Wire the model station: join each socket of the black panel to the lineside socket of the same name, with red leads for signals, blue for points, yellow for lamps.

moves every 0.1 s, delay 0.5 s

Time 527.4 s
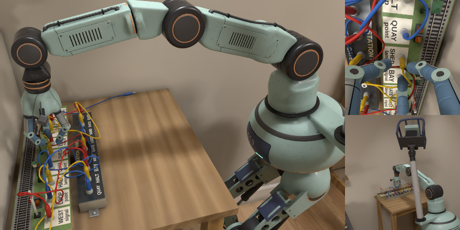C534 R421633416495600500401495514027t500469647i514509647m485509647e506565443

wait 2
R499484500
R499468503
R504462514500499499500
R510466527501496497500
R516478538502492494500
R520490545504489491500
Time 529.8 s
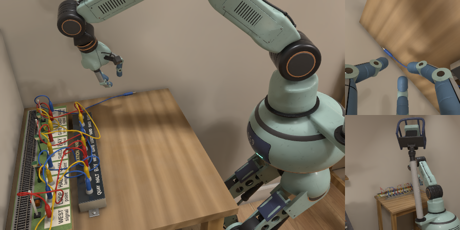C534 R452626487525589539419541458030t500466647i515509647m485509647e516539464

R506508512504496499500
hold
R500501499
hold
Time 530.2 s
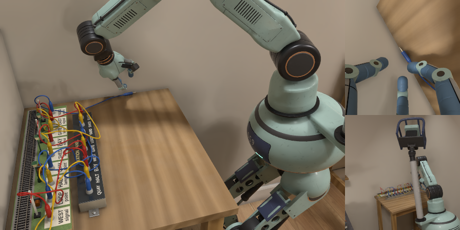C534 R460637504522581555431553450030t500466647i515509647m485509647e517538466

R497502499499500499500
R483510497496502494500
R471519495492504489500
R479522499491503487500
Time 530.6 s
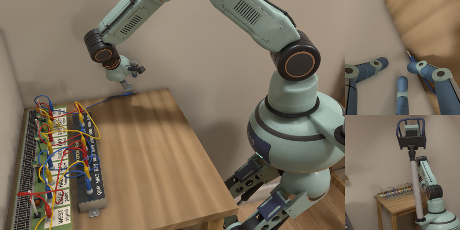C534 R462640508520578560434556449030t500466647i515509647m485509647e517538467

R494518505493502489500
R501512507494501493500
R501509505495500497500
R501507503497500499500m498499500
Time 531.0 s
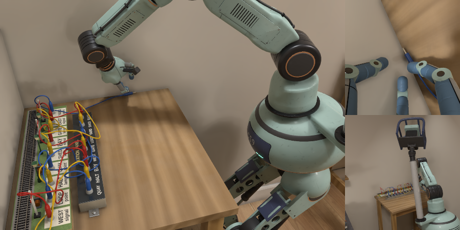C534 R457643507527579556437558448030t500466647i515509647m485509647e514542468

R501504502498500500500m495498501
R502502500497500501500m493497501
R503501498496500501500t500500501m491497502
R504500495496499502500i502500500m491498501
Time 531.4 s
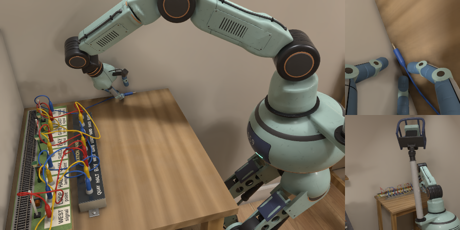C534 R454649508539579547444561444029t500466647i515509647m487509646e505558472

R505500492495498504500i503501500m493500501
R508500489494497506500i504502501m499502501
R510500487494496506500t500500499m507505500
R511500485493494506500i501502501m512505499
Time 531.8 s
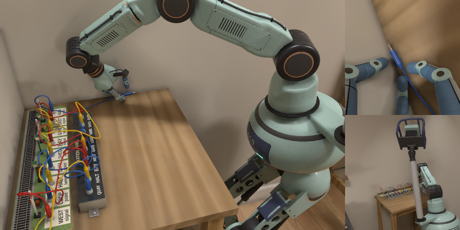C534 R454651508540581543444558441029t500466646i514508646m485508646e505558473

R512500484492492506500i500502502m514504498
R513500483492490505500i499503502m513504497
R513500483493489505500m508504498
R512500484493489504500m498500500
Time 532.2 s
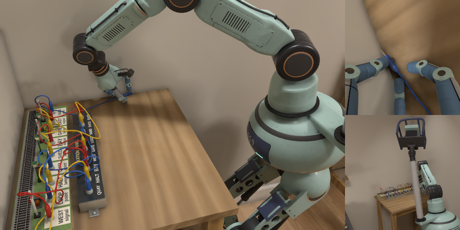C534 R457652504533587537443550434033t500466647i516508646m478506647e508551473

R511501485493489503500i504504501m492498501
R509501487494489503500i506503501m491497502
R508500488494491503500i508503501
R506500491496493501500i509503502
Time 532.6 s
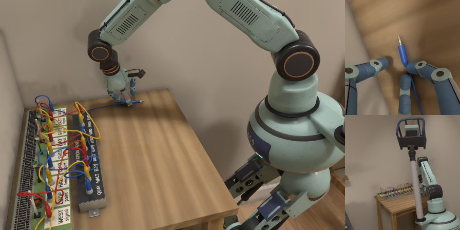C534 R462652496520593531449537422026t500466646i514508647m493511645e515540470

R504500495499495500500i508502501
R501497499499496500500i504500501
R499492502498497501500i500499501
R496487508497497501500i495498500
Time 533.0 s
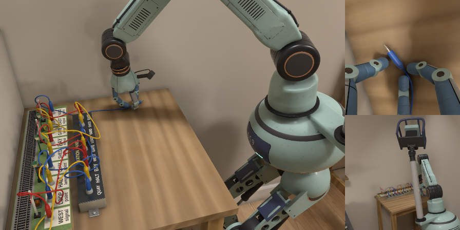C534 R467652490511596524462526412028t500466646i514509646m487509646e522532469

R495485512495496501500i494498499
R494484515492495502500
R494484515491493503500
R495485513491493503500
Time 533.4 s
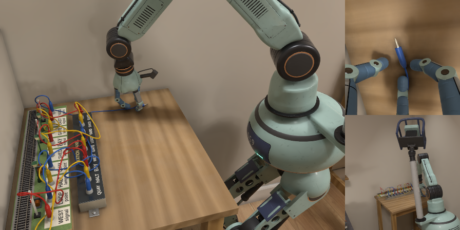C534 R468651488508597522468524408033t500466646i521511647m486509647e524530468

R496488510492494502500
R497493506
R499498502499499500500
R500500500
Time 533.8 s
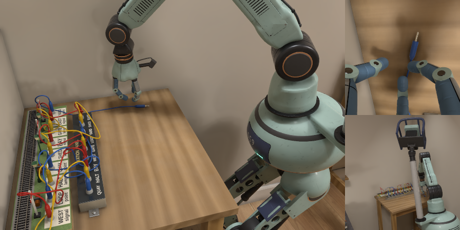C534 R465644493504599513474513404030t500466646i516509647m486509647e527527472

hold
R501500500500501500500
R502500499500507500500
R503500497500514500500
